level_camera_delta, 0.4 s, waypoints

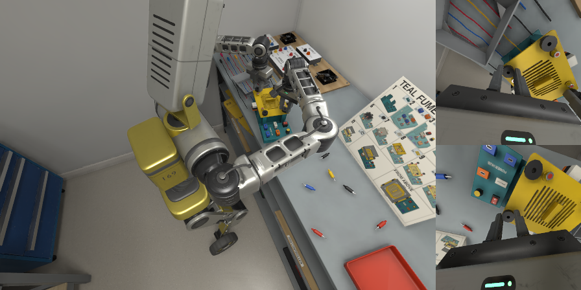R 226 685 626, 0 100 0, -70 1 71, 25. L 123 685 771, 0 100 0, 70 0 -71, 23. Base. Camera 1640, -9 83 55, 99 10 0

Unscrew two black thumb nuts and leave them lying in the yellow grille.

R500500500500419500475 L500500500500419500477 B500500500
